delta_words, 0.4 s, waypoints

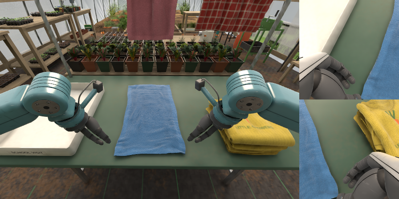R 147 368 243, -58 80 -14, 68 57 46, 22, tips 15 28 124, 21 66 126, 4 66 125. L -148 368 234, 58 80 -14, 68 -57 -46, 23, tips 15 -28 124, 21 -65 125, 4 -66 125. Base. Head 0 40. Camera 448, 0 64 77, 100 0 0

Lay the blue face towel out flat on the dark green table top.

R left 15 up 6 near 4 tipaway 10 ccw 22 tipright 11 open 1t500500500i500500500m500500500 L right 20 up 6 away 2 tipaway 10 cw 22 tipleft 11 open 1t500500500i500500500m500500500 B500500500
